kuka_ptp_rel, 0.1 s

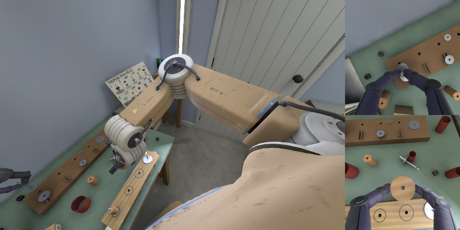R joints 96 -2 -114 105 -60 -30 -98, 402 -8 114, 46 20 -86, 39 -92 -1, 41, tips 0 -29 146, 0 28 146. L joints 101 33 -116 79 -61 -1 -128, 527 321 135, 28 2 -96, 9 -100 0, 1, tips 0 9 146, 0 -9 147. Torso joints 590. Base. Camera 85 -47 615, 58 -44 -69, -60 -80 0

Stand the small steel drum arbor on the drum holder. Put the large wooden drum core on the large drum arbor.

R: PTP_REL {A1 3.73, A2 -1.03, A3 -1.28, A4 3.38, A5 -3.14, A6 2.64, A7 11.88}
R: GRIP(25.5)
L: PTP_REL {A1 0.55, A2 -0.07, A3 0.65, A4 4.98, A5 -0.57, A6 -1.32, A7 1.16}
L: GRIP(0.6)
